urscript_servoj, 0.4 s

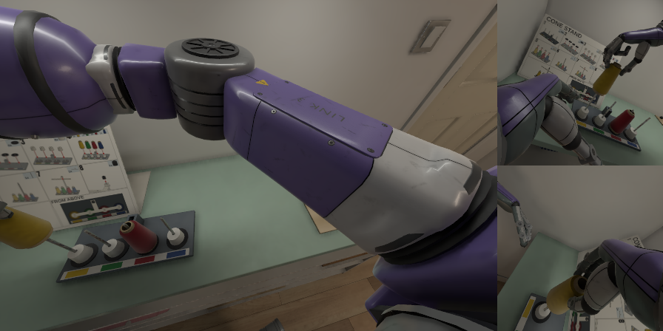R joints 125 -12 -85 67 83 -60 19, 488 273 244, 0 0 -100, 47 88 0, 33, tips 15 21 124, 23 69 126, 6 69 125, -10 43 56. L joints 136 120 -119 104 146 -56 -15, 337 394 176, 6 -86 -50, -100 -7 0, 96, tips 15 12 123, 21 -106 124, 4 -106 125, -13 -107 122. Torso joints 409. Base. Head -29 46. Camera 165 -39 491, 61 -34 -72, -48 -87 0
servoj([2.1759, -0.2021, -1.4912, 1.1607, 1.4558, -1.0506, 0.3371]) # right
rq_move(168) # right
set_thumb([0.015, 0.021, 0.124]) # right
set_index([0.023, 0.069, 0.126]) # right
set_middle([0.006, 0.069, 0.125]) # right
set_ring([-0.010, 0.043, 0.056]) # right
servoj([2.3755, 2.0864, -2.0754, 1.8212, 2.5567, -0.9696, -0.2692]) # left
rq_move(0) # left
set_thumb([0.015, 0.012, 0.123]) # left
set_index([0.021, -0.106, 0.124]) # left
set_middle([0.004, -0.106, 0.125]) # left
set_ring([-0.013, -0.107, 0.122]) # left
set_torso([0.409])
set_base([0.000, 0.000, 0.0000])
set_head([-0.5056, 0.7999])

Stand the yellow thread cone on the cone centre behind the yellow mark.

servoj([2.1250, -0.1908, -1.5224, 1.1878, 1.4065, -1.0117, 0.3602]) # right
rq_move(207) # right
set_thumb([0.016, 0.039, 0.120]) # right
set_index([0.022, 0.060, 0.123]) # right
set_middle([0.006, 0.061, 0.122]) # right
set_ring([-0.010, 0.042, 0.056]) # right
set_base([0.000, 0.000, -0.0002])
set_head([-0.5031, 0.7993])
